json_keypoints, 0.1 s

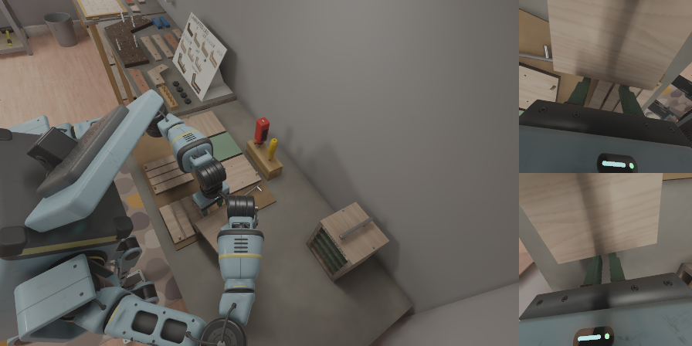R 488 -254 105, 1 -2 -100, 99 16 1, 14. L 464 -107 104, 0 2 -100, -99 -16 0, 51. Base. Camera 280 -541 944, 39 46 -79, 84 -53 11
{"right": {"points": [486.7, -251.2, 225.3, 471.0, -256.8, 105.3, 504.8, -251.5, 105.5]}, "left": {"points": [464.1, -109.0, 224.0, 429.1, -112.6, 103.9, 498.9, -101.2, 104.0]}, "base": [0.0, 0.0, 0.000]}

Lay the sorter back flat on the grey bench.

{"right": {"points": [485.6, -246.4, 226.0, 469.3, -249.7, 105.9, 503.1, -244.2, 106.0]}, "left": {"points": [463.9, -112.8, 225.8, 429.8, -119.1, 105.7, 499.1, -107.5, 106.0]}, "base": [0.7, -7.3, 0.000]}
